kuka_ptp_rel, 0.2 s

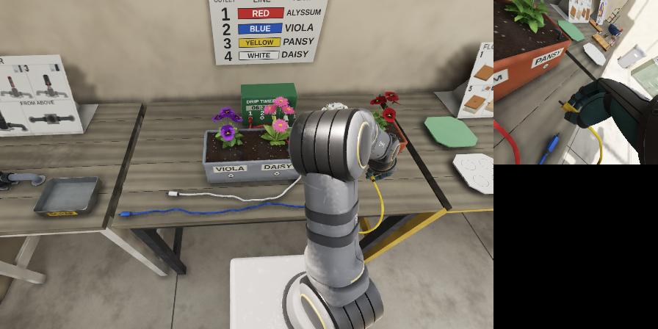R joints -25 32 -62 121 17 19 46, 399 -257 951, 12 11 -99, 9 -99 -10, 9, tips 12 28 104, 20 50 105, 5 50 105. Torso joints 595. Base. Head -3 53. Camera 13 155 1558, 60 -3 -80, -5 -100 0

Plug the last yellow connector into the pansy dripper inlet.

PTP_REL {A1 10.62, A2 6.60, A3 7.10, A4 -8.66, A5 3.14, A6 0.70, A7 -1.06}
GRIP(0.0)
SET_middle({middle_x -0.8, middle_y -1.2, middle_z 0.2})
